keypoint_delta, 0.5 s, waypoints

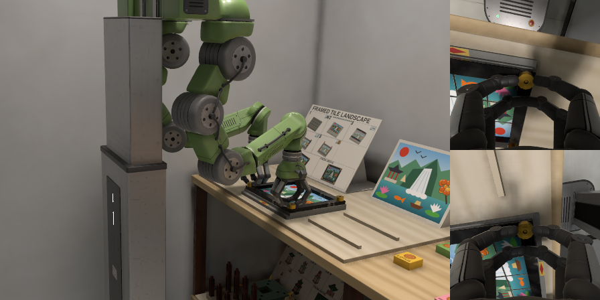R 219 535 1565, 1 100 0, -94 0 -35, 19, tips 18 -17 130, 18 18 131, -18 6 130, -18 -6 130. L 120 535 1781, -1 100 0, -58 0 81, 20, tips 19 19 131, 18 -17 130, -18 -5 129, -18 5 130. Base. Camera 581, 1 22 97, 100 -3 0

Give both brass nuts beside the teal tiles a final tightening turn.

R499502502487499497515499504t500499500i500499500m500499500r500501500 L504501502508501488495501513t501500500i500500501m500501500r500499500 B500500500
